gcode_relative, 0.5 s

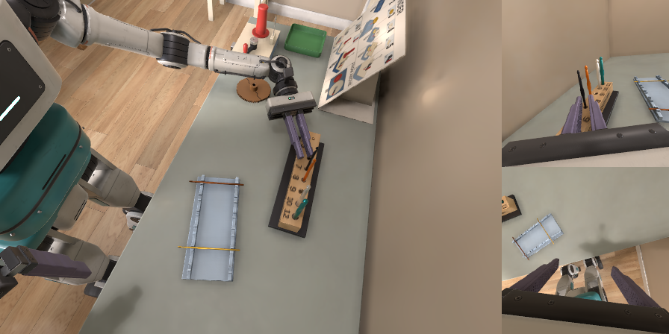R 280 -221 254, 4 9 -99, -52 -85 -10, 128. L 646 231 96, 44 -86 -26, -90 -45 -2, 16. Base. Camera 542 -174 678, -4 49 -87, 98 20 7

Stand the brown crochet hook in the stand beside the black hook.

T2 G91 G1 X-32.7 Y-11.1 Z15.4 A14.1 B-5.4 C-12.5 S15.7
